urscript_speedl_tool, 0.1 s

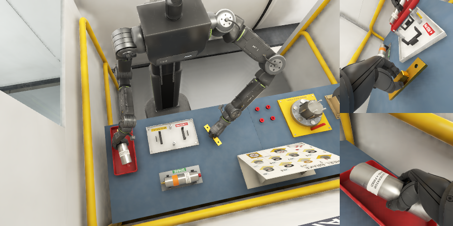R -267 1131 237, 16 95 -28, -93 6 -35, 45, tips 13 11 105, 17 70 105, 3 68 106, -10 66 103, -23 76 91. L 267 1137 312, 5 97 -23, 81 9 57, 11, tips 12 -27 104, 20 -50 105, 6 -51 105, -8 -36 46, -19 -36 42. Base. Camera 1197, 1 93 37, 100 -1 0

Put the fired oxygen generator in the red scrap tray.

speedl(in_tool([-0.023, 0.017, 0.097, 0.05, 0.17, -0.08]), a=5) # right
rq_move(158) # right
set_thumb([0.000, 0.000, 0.000]) # right
set_index([0.000, 0.000, 0.000]) # right
set_middle([0.000, 0.000, 0.000]) # right
set_ring([0.000, 0.000, 0.000]) # right
set_little([0.000, 0.000, 0.000]) # right
speedl(in_tool([0.000, 0.000, 0.000, 0.00, 0.00, 0.00]), a=5) # left
rq_move(255) # left
set_thumb([0.000, 0.000, 0.000]) # left
set_index([0.000, 0.000, 0.000]) # left
set_middle([0.000, 0.000, 0.000]) # left
set_ring([0.000, 0.000, 0.000]) # left
set_little([0.000, 0.000, 0.000]) # left
set_base([0.000, 0.000, 0.00])
